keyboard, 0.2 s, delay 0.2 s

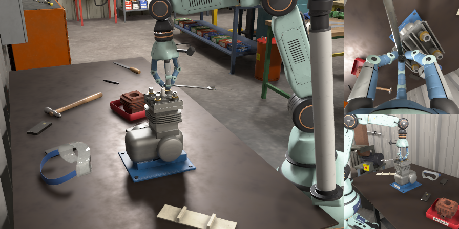R -18 442 1228, 6 100 -1, -78 4 -63, 14, tips 0 -16 147, 14 8 146, -12 7 146. Base. Camera 711, 0 41 91, 100 0 0

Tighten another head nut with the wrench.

> a2 r10 s9 q6 x14 thumb 0 -2 1 index 2 1 1 middle -5 2 3
